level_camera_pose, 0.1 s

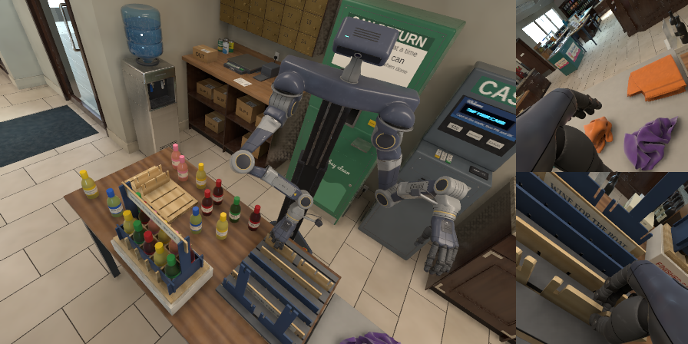R 251 958 581, 0 100 0, -62 0 -78, 2, tips 15 36 124, 23 53 125, 6 53 126, -10 40 65, -21 39 59. L 651 666 411, -7 97 -23, 29 24 93, 96, tips 15 12 123, 21 -106 124, 4 -106 125, -13 -107 122, -28 -104 102. Base. Camera 1013, 11 67 73, 99 -15 0
R563740395500600500438500422002t500500500i500500500m500500500r500500500l500500500 L663667353493597477529524593096t500500500i500500500m500500500r500500500l500500500 B500500500

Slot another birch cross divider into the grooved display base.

R563738395500600500438500422000t501513496i499495498m499494497r500500497l501500498
